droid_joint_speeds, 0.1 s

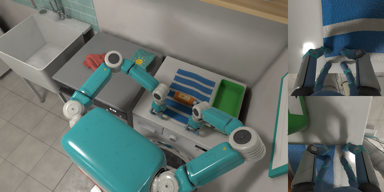R joints 126 58 -126 115 -65 53 98, 424 -218 864, 1 0 -100, -80 60 -1, 34, tips 0 -23 123, 24 0 123, 0 24 123, -24 0 123. L joints 108 29 -89 100 -76 74 52, 391 -1 865, 0 0 -100, 79 -61 0, 35, tips 0 24 123, 24 0 123, 0 -24 123, -24 0 123. Torso joints 330. Base. Camera -111 -249 1871, 45 32 -83, 59 -81 1

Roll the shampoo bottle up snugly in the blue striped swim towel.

[0.00, -0.01, 0.01, -0.01, 0.01, 0.01, 0.00, 0.79, 0.000, 0.014, 0.000, -0.032, 0.000, -0.001, 0.000, -0.022, 0.001, 0.025, 0.000, 0.004, 0.00, -0.04, 0.00, -0.07, 0.01, 0.01, -0.02, 0.79, 0.000, -0.028, 0.002, -0.022, 0.000, 0.000, 0.000, 0.023, 0.000, 0.022, 0.000, 0.001, 0.000, 0.000, 0.000, 0.00]
